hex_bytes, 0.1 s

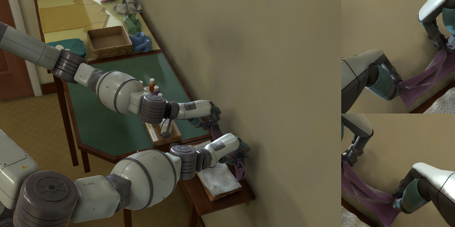R 260 977 843, 58 79 22, 68 -61 41, 1, tips 21 41 154, 30 62 155, 6 64 154. L 190 984 1007, 57 79 21, -78 60 -14, 2, tips 21 -41 154, 29 -64 155, 5 -64 154. Base. Camera 1134, 2 68 73, 100 -3 0

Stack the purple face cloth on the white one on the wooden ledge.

8007F08337BB7FC7FAFFF80080080080080080080080080080581D825800800800FFF800800800800800800800800800800800800
